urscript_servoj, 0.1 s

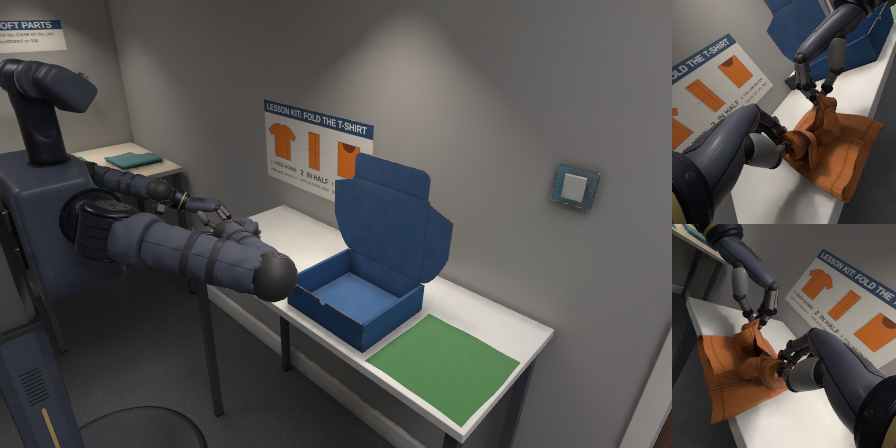R joints 71 56 -95 131 12 -38 68, 468 -61 899, 33 30 -90, 67 60 44, 0, tips 17 47 121, 24 58 125, 4 55 124, -13 51 121, -28 53 109. L joints 55 54 -76 130 20 -42 52, 475 58 900, 33 -29 -90, -67 60 -44, 0, tips 16 -47 121, 20 -60 125, 3 -55 123, -13 -53 122, -28 -54 109. Torso joints 646. Base. Camera -173 -1077 1549, 64 63 -44, 71 -71 1
servoj([1.2397, 0.9782, -1.6565, 2.2926, 0.2065, -0.6653, 1.1800]) # right
rq_move(255) # right
set_thumb([0.017, 0.047, 0.121]) # right
set_index([0.024, 0.058, 0.125]) # right
set_middle([0.004, 0.055, 0.124]) # right
set_ring([-0.013, 0.051, 0.121]) # right
set_little([-0.028, 0.053, 0.109]) # right
servoj([0.9588, 0.9410, -1.3274, 2.2712, 0.3506, -0.7254, 0.9158]) # left
rq_move(255) # left
set_thumb([0.016, -0.047, 0.121]) # left
set_index([0.020, -0.060, 0.125]) # left
set_middle([0.003, -0.055, 0.123]) # left
set_ring([-0.013, -0.053, 0.122]) # left
set_little([-0.028, -0.054, 0.109]) # left
set_torso([0.646])
set_base([0.000, 0.000, 0.0000])

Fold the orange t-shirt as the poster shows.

servoj([1.1726, 0.9897, -1.6418, 2.3201, 0.1230, -0.6782, 1.2079]) # right
set_thumb([0.019, 0.070, 0.108]) # right
set_index([0.020, 0.039, 0.117]) # right
set_middle([0.004, 0.048, 0.121]) # right
servoj([0.8980, 0.9545, -1.3172, 2.3014, 0.2743, -0.7222, 0.9427]) # left
set_thumb([0.019, -0.069, 0.108]) # left
set_index([0.020, -0.040, 0.117]) # left
set_middle([0.004, -0.048, 0.121]) # left
set_little([-0.027, -0.055, 0.109]) # left
set_base([0.000, 0.000, 0.0004])
